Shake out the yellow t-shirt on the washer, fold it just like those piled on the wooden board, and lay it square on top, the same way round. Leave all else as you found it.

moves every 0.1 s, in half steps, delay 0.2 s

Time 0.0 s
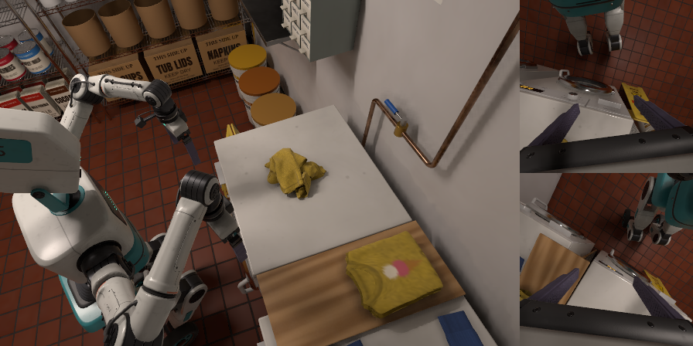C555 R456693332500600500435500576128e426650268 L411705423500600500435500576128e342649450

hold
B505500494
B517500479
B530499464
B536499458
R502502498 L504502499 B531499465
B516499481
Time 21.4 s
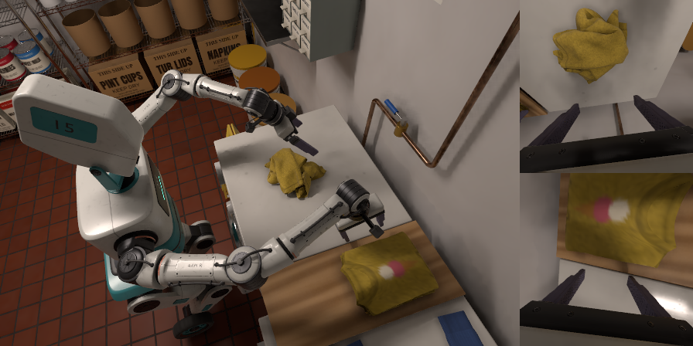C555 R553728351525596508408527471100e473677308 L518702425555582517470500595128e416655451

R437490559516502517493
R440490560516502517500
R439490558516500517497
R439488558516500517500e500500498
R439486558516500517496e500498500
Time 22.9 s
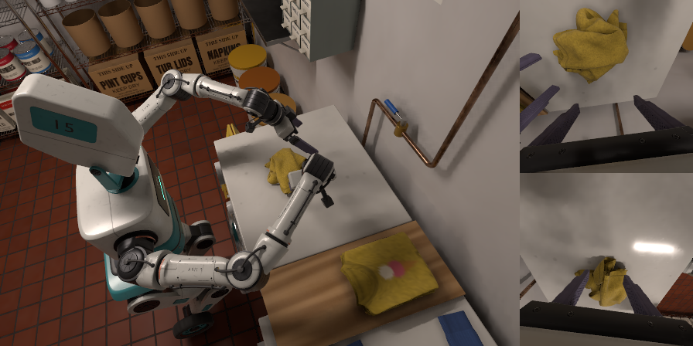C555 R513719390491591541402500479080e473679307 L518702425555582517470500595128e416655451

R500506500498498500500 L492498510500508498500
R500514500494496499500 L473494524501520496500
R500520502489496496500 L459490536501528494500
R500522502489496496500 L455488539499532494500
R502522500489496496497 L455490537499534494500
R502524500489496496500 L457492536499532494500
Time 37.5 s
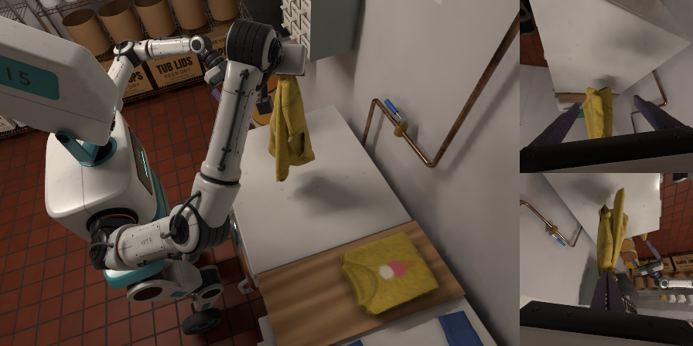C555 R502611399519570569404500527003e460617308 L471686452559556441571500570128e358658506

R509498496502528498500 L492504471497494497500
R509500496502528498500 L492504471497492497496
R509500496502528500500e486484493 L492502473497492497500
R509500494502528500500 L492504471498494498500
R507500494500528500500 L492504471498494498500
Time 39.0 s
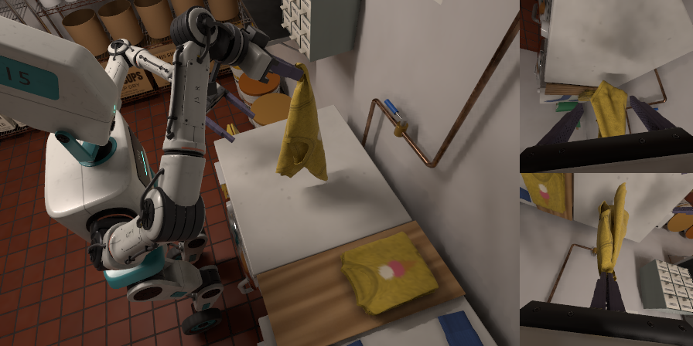C555 R509612395565567535452500588003e452607309 L465689429574547452554500584110e354656506

R507498494500526500500e484482528 L514508470497492495497
R505498495500526500500e486486530 L512508471497492495500
R505500493500524498500 L512508471496492493500
R506500490500526498500 L512508471496492493500
R505500493500526498500 L512508471497492495496
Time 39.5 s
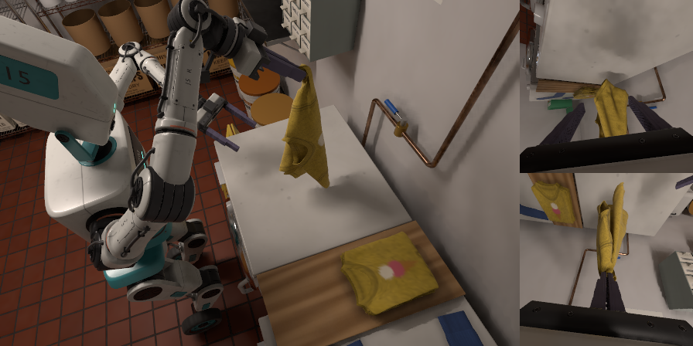C555 R511612394572566519475500597003e448603316 L468692421580542457548499588103e363660506

R505500495500526498500 L514508472497492495500
R505500493500526498500 L512508471496492493500
R505500493500524498500 L512508471496492493500
R505500493500524498500 L512508471497492495495
R505500493500526500500 L512508471499492494500e546526478
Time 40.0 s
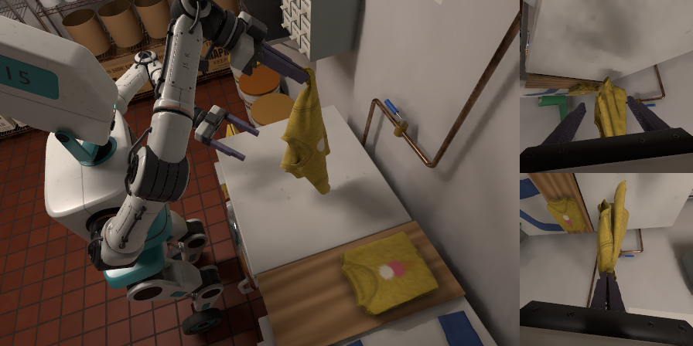C555 R512612391576565500500500600003e446601326 L471694413585536462541499591099e374669503

R503500493500526500500 L512508471498492492500
R503500493500526498500 L512508471496492493500
R503500493500526498500 L512508471497492495496
R505500493500526498500 L512508471497492495500
R503502493500524498500 L510508473497492495500
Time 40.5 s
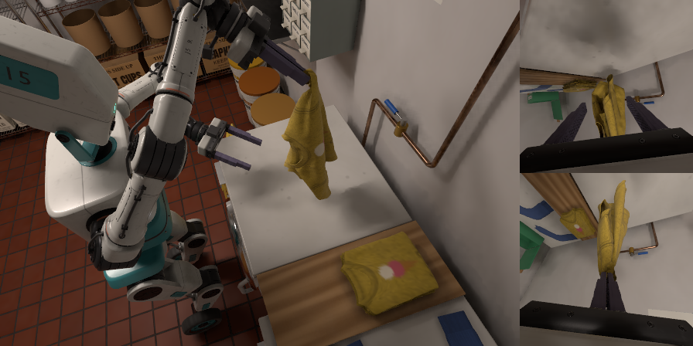C555 R513612390574565482523500597003e443602338 L475696405590529468534499594094e386679497

R502500498500514498500 L504504483
L501500494500498498500
hold
hold
hold
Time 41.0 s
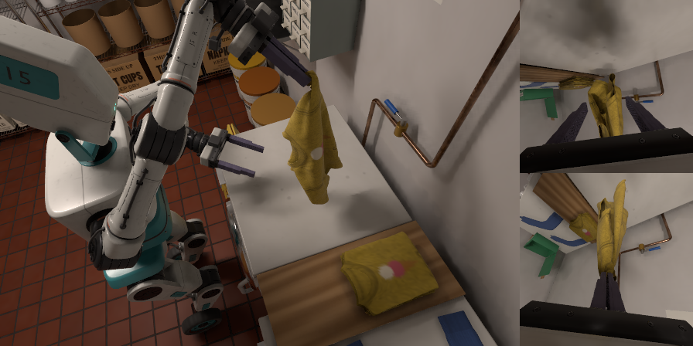C555 R514612388571564470539500592003e440605348 L477697400593525473528500596090e393685490

hold
L500500500
hold
hold
hold
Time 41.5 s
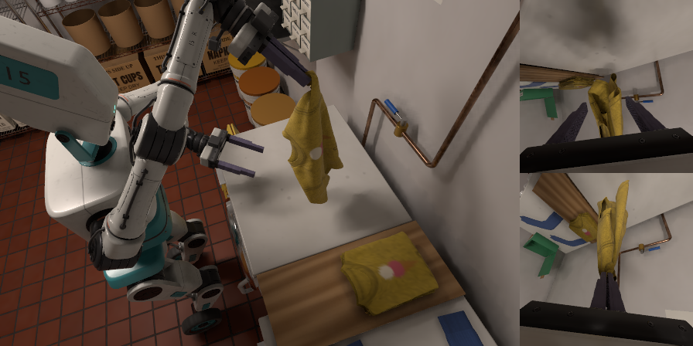C555 R514612388571564471538500592003e441605347 L477697400593525473528500596090e393686490

hold
hold
hold
hold
hold
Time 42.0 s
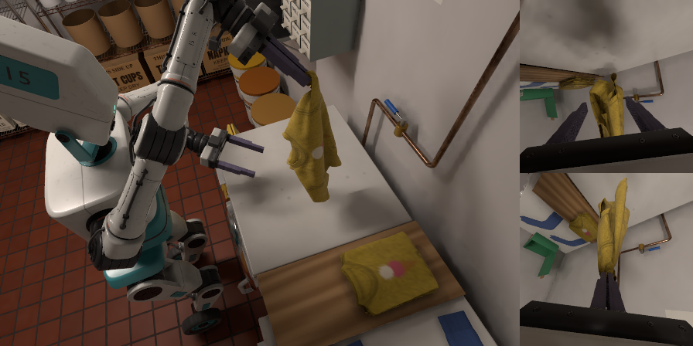C555 R514612388571564471538500592003e441605347 L477697400593525473528500596090e393686490

hold
hold
hold
hold
hold
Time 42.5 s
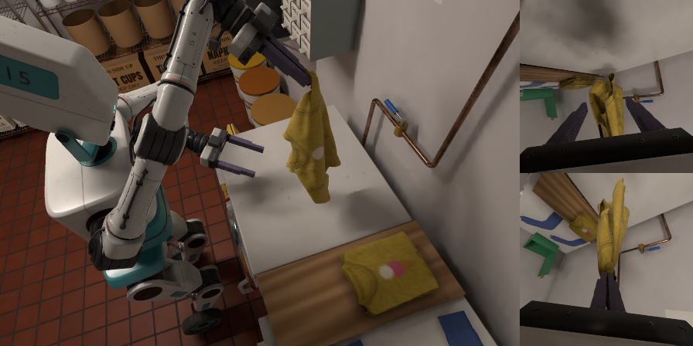C555 R514612388571564471538500592003e441605347 L477697400593525473528500596090e393686490

hold
hold
hold
hold
hold
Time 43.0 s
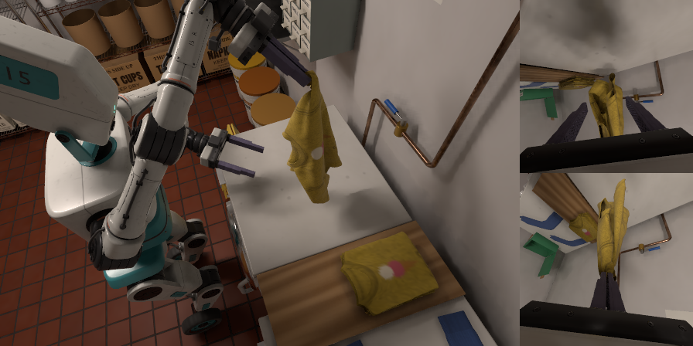C555 R514612388571564471538500592003e441605347 L477697400593525473528500596090e393686490

hold
hold
hold
L526498505500508498494
L550494512499514494488e483478518
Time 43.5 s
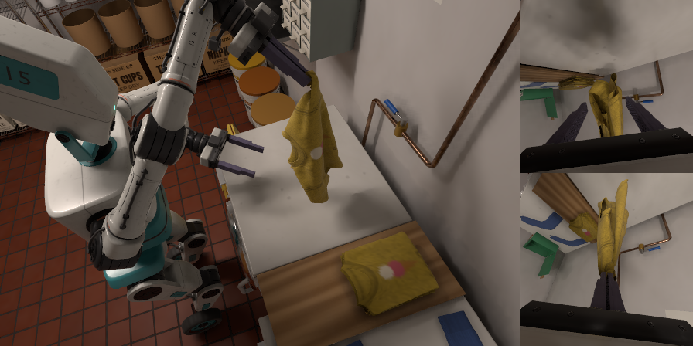C555 R514612388571564471538500592003e441605347 L477697400593525473528500596090e393686490

L559492516498516492500
L558492512497518495482
L558492512497518495500
L556492512497516495500
L546498502499510496500
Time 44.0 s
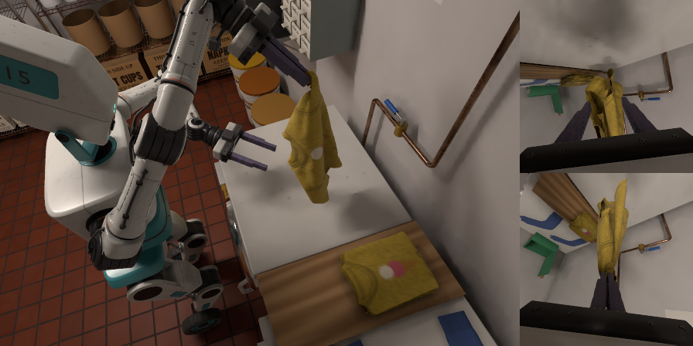C555 R514612388571564471538500592003e441604347 L489696402590521462539500592072e391681494

L535502490
L529506483
L529506483
L529508483
L526506486
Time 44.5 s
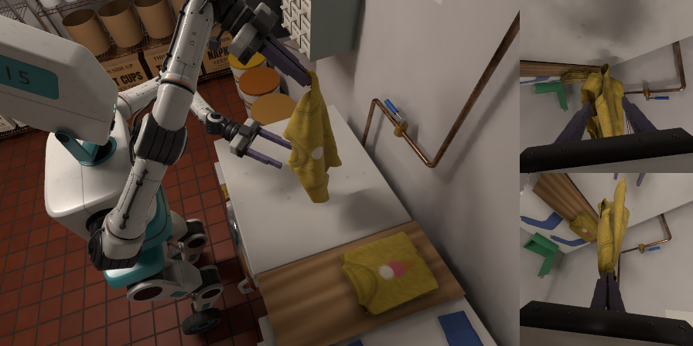C555 R514612388571564471538500592003e441604347 L500696402587518454547499588072e395681491

L517504492e514498491
Le505496497
hold
L498498498500500500482
hold
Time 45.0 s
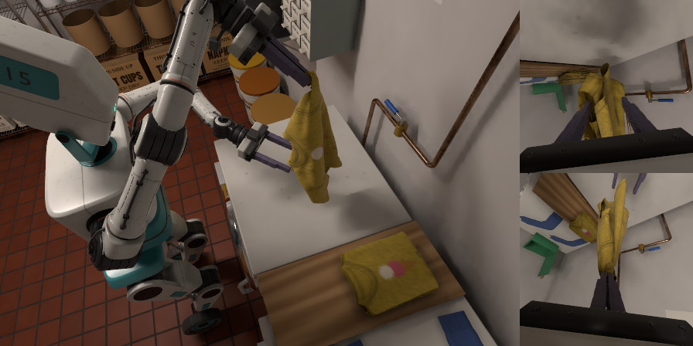C555 R514612388571564471538500592003e441605347 L506697399587518454546500589072e399681488

L500500500
hold
L500500500500500500482
hold
hold
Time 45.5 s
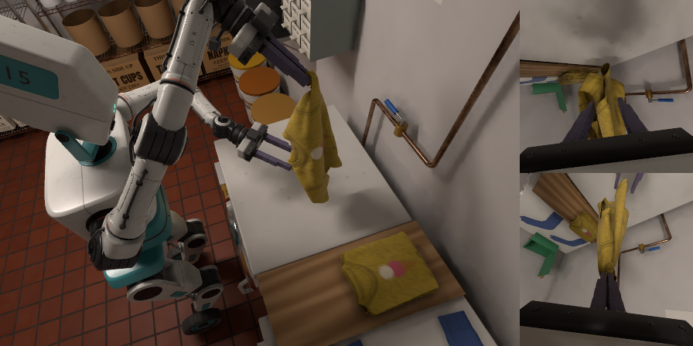C555 R514612388571564471538500592003e441604347 L506697399587518454546500589054e399681488

hold
L500500500500500500490
L500500500500500500482
hold
hold
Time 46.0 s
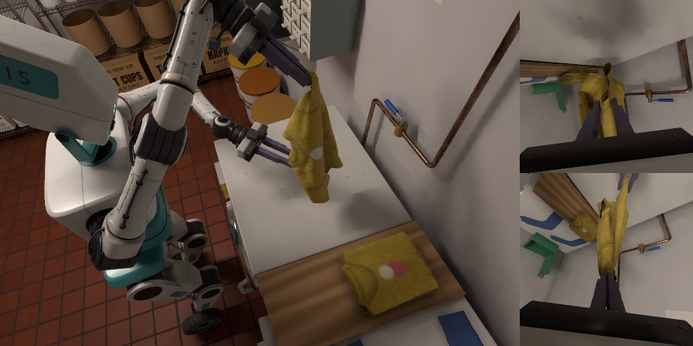C555 R514612388571564471538500592003e441604347 L506697399587518454546500589026e399681488

L500500500500500500491
L500500500500500500491
L500500500500500500495
hold
hold
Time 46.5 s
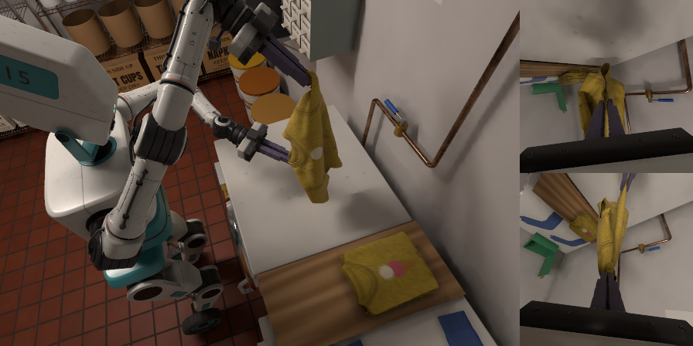C555 R514612388571564471538500592003e441604347 L506697399587518454546500589008e399681488

hold
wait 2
R495502495497488505500 L490486512505502505500
R490504492494478510500e506484454 L481474525510504510500
R489504488492474512500e505484450 L476470530515504511500
R488504490491472514500e507490456 L476470530515502511500
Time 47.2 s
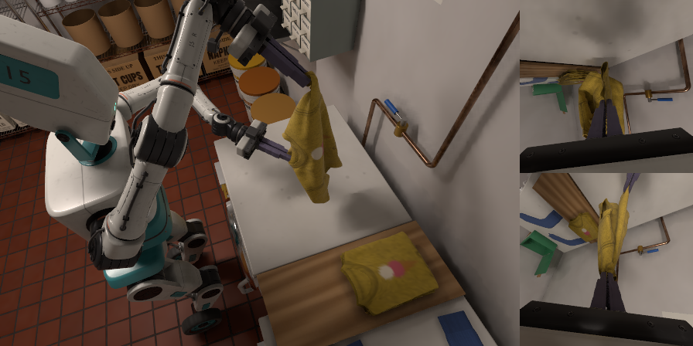C555 R513612388571565474533502594003e441604345 L504695401586521454547499588003e399678489

R490506492491472514500e509496457 L476470530513502513500
R490506490492472512500e509498459 L476472530513504513500
R490504490492472512500e510498461 L475470528515504513500
R488504490492472512500e509498465 L478470529515504513500
R488506490490472512500 L476470530515504513500
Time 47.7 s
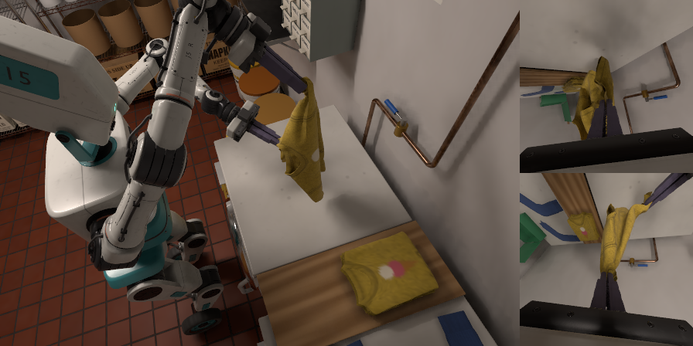C555 R511614385568572487506512599003e444601332 L498687409582536456550493586003e394653494

R488506490490472512500 L476470530515502511500
R488506490493474514500 L476470530515502511500
R488506490493474514500 L476470530513502513500e460410468
R487506488490472512500 L478466531513502513500e462448486
R487506488490472512500 L476468530515504511500e471490506
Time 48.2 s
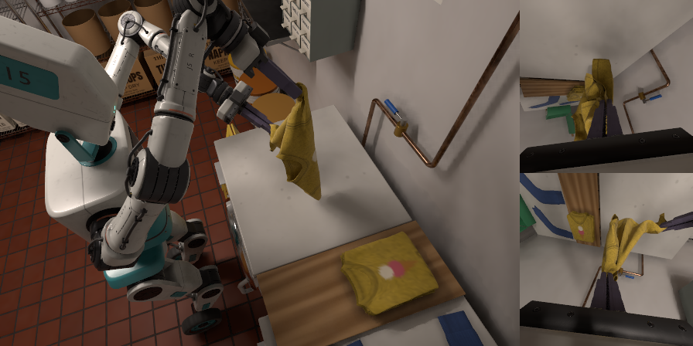C555 R507615383561579498479519596003e446602324 L491679417576550459553487584003e384625490

R488506490492472512500 L474470530515504511500
R488504490492472512500 L474472530513504513500
R487504488492472512500 L475470528513504513500
R487506488490474510500 L475470528513504512500
R488506490489474505500 L481472525516506507500
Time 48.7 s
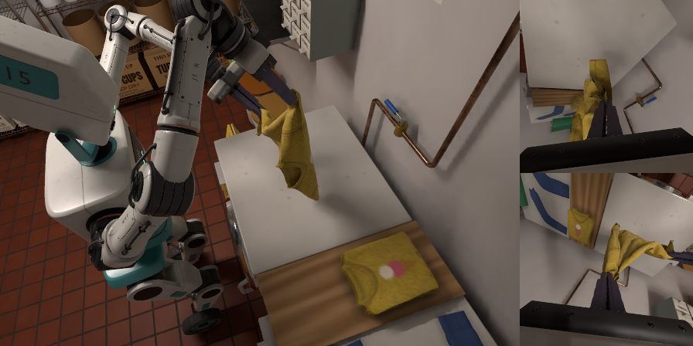C555 R504617380552585507452523585003e448603318 L484670426568564464557483580003e376620490

R486504493488472501500e493494479 L483474518517508504500
R488504492487472497500e487490476 L485476516517508502500
R488504492487472497500e491494479 L485476516517506502500
R488504492487472497500 L487476515517506502500
R488504492487472497500 L487474515519508502500
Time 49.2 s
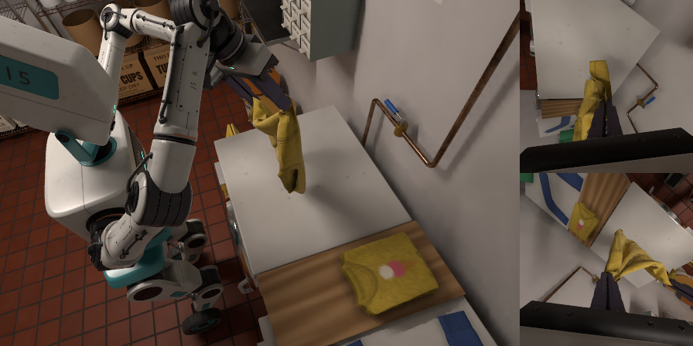C555 R500618377548587509432531566003e448603313 L479663431563572471563475574003e373619491

R488504492487472497500 L487476515519508502500
R488504492485474497500 L485476516517508502500
R487504495485474497500 L485476516517508502500e494484489
R487504495487472497500 L485476518517508502500e493482487
R488504492487472497500 L487474515517508502500
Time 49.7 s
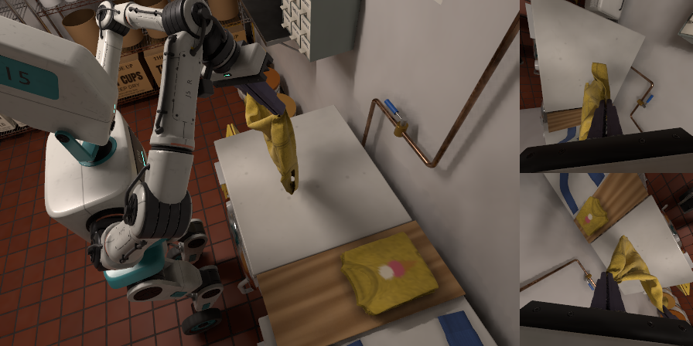C555 R497619375548587511419540542003e448604309 L475656436559578478569466564003e371615488

R488506492487472497500 L487474515517508502500
R488506492487472497500 L485474518519508502500
R488504492487472497500 L485476518519508502500
R486504493485472497500 L487476515517508502500
R488506492487474497500e495500487 L487474515517508502500
